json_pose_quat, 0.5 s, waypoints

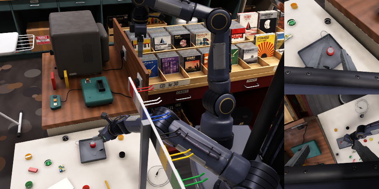R 401 -383 542, 0 0 -100, 0 100 0, 110. L 605 -272 109, 66 -35 -66, -47 -88 1, 44. Base. Camera 445 637 1052, -5 -80 -60, -100 4 3
{"right": {"position": [0.401, -0.383, 0.542], "rotation": [0.001, 0.000, -1.000, -0.001], "gripper": 0.110}, "left": {"position": [0.605, -0.272, 0.109], "rotation": [0.101, 0.885, -0.219, 0.398], "gripper": 0.044}, "base": [0.000, 0.000, 0.000]}

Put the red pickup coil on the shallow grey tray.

{"right": {"position": [0.401, -0.384, 0.541], "rotation": [0.001, 0.000, -1.000, 0.000]}, "left": {"position": [0.595, -0.266, 0.130], "rotation": [0.100, 0.886, -0.219, 0.396]}}
